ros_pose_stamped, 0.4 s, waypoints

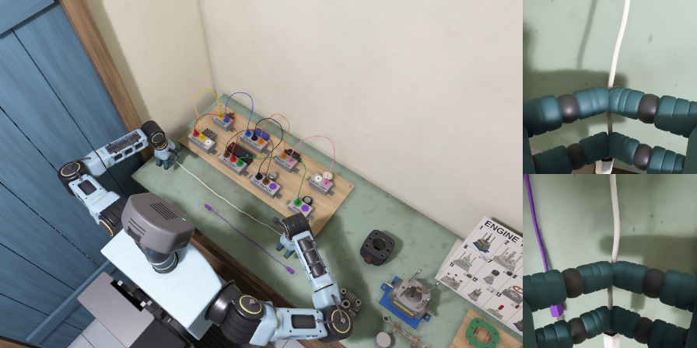R 411 -156 55, 5 7 -100, 99 -10 5, 0, tips 19 -3 109, 19 7 109, -19 5 110, -19 -5 110. L 416 456 55, 12 -2 -99, -98 -16 -12, 0, tips 19 4 109, 19 -6 109, -19 -5 110, -19 5 110. Base. Camera -46 -428 1408, 40 34 -85, 61 -79 -3
right_pose: {position: {x: 0.4115, y: -0.1555, z: 0.0549}, orientation: {x: -0.740, y: -0.671, z: -0.043, w: 0.008}}
right_gripper: {position: 0.0000}
right_thumb: {thumb_x: 0.0186, thumb_y: -0.0032, thumb_z: 0.1086}
right_index: {index_x: 0.0186, index_y: 0.0069, index_z: 0.1086}
right_middle: {middle_x: -0.0186, middle_y: 0.0048, middle_z: 0.1104}
right_ring: {ring_x: -0.0186, ring_y: -0.0048, ring_z: 0.1104}
left_pose: {position: {x: 0.4161, y: 0.4563, z: 0.0549}, orientation: {x: -0.758, y: 0.649, z: -0.054, w: 0.033}}
left_gripper: {position: 0.0000}
left_thumb: {thumb_x: 0.0186, thumb_y: 0.0041, thumb_z: 0.1093}
left_index: {index_x: 0.0186, index_y: -0.0062, index_z: 0.1093}
left_middle: {middle_x: -0.0186, middle_y: -0.0051, middle_z: 0.1104}
left_ring: {ring_x: -0.0186, ring_y: 0.0046, ring_z: 0.1102}
base: {forward: 0.0000, left: 0.0000, turn_left: 0.000}

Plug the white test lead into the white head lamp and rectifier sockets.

right_pose: {position: {x: 0.4765, y: -0.1382, z: 0.1115}, orientation: {x: -0.770, y: -0.607, z: -0.185, w: 0.068}}
right_thumb: {thumb_x: 0.0186, thumb_y: 0.0141, thumb_z: 0.0891}
right_index: {index_x: 0.0186, index_y: -0.0178, index_z: 0.0781}
right_middle: {middle_x: -0.0186, middle_y: -0.0207, middle_z: 0.0750}
right_ring: {ring_x: -0.0186, ring_y: 0.0203, ring_z: 0.0764}
left_pose: {position: {x: 0.4528, y: 0.4401, z: 0.1124}, orientation: {x: -0.860, y: 0.459, z: -0.217, w: 0.053}}
left_thumb: {thumb_x: 0.0186, thumb_y: -0.0145, thumb_z: 0.0882}
left_index: {index_x: 0.0186, index_y: 0.0182, index_z: 0.0771}
left_middle: {middle_x: -0.0186, middle_y: 0.0212, middle_z: 0.0757}
left_ring: {ring_x: -0.0186, ring_y: -0.0206, ring_z: 0.0765}
base: {forward: 0.0002, left: 0.0006, turn_left: 0.000}
